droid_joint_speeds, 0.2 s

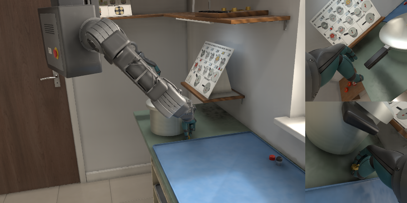R joints 31 34 -67 82 38 -34 10, 507 -114 14, -1 0 -100, 77 64 -1, 20, tips 16 31 124, 23 67 125, 6 65 125, -10 43 56. L joints 46 66 -59 99 72 -46 0, 565 324 245, 1 0 -100, -87 49 -1, 60, tips 15 -9 124, 21 -84 125, 4 -84 125, -12 -85 122. Torso joints 564. Base. Camera -391 -1279 687, 49 82 -31, 85 -53 -6

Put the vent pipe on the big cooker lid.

[0.01, 0.02, 0.01, 0.03, 0.02, -0.02, 0.00, 0.94, 0.000, 0.000, 0.000, 0.000, 0.000, 0.000, 0.000, 0.000, 0.000, 0.000, 0.000, 0.000, 0.00, 0.00, 0.00, 0.00, 0.00, 0.00, 0.00, 0.37, 0.000, 0.000, 0.000, 0.000, 0.000, 0.000, 0.000, 0.000, 0.000, 0.000, 0.000, 0.000, 0.000, 0.000, 0.000, 0.00]
